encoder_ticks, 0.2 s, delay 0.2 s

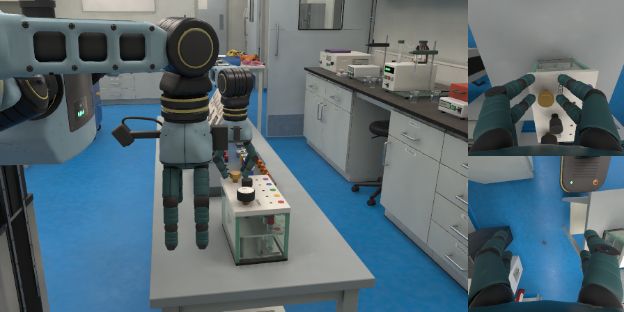R joints 22 109 -15 124 -71 88 117, 350 -384 279, 0 0 -100, 0 100 0, 112, tips 19 -66 131, 19 66 131, -19 66 131, -19 -66 131. L joints 89 36 -96 105 88 -84 -109, 445 103 159, 0 1 -100, 100 4 0, 33, tips 18 25 131, 19 -24 131, -19 -25 131, -19 25 131. Torso joints 730. Base. Camera 375 -918 540, 6 95 -32, 100 -7 0
2304,3285,1880,3455,1243,3044,3382,112,19,-66,131,19,66,131,-19,66,131,-19,-66,131,3063,2460,958,3242,3047,1088,813,33,18,25,131,19,-24,131,-19,-25,131,-19,25,131,730,0,0,2048

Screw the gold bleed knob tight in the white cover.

2304,3285,1880,3455,1243,3044,3382,112,19,-66,131,19,66,131,-19,66,131,-19,-66,131,3063,2463,958,3243,3045,1090,790,19,18,16,131,19,-18,131,-19,-18,131,-19,18,131,730,0,0,2048
